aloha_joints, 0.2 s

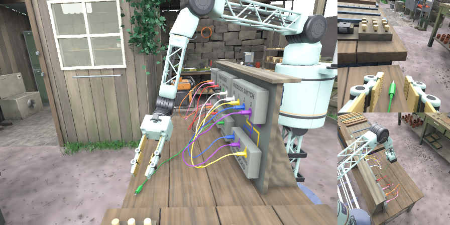R joints -18 76 90 116 53 15, 881 525 65, 25 83 -50, 96 -29 0, 44. Torso joints 331. Camera 756 1141 494, 2 -95 -32, -100 -1 -4
[-0.310, 1.319, 1.566, 2.029, 0.918, 0.268, 0.25, 0.331]

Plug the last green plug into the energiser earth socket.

[-0.328, 1.345, 1.551, 2.093, 0.912, 0.248, 0.13, 0.331]
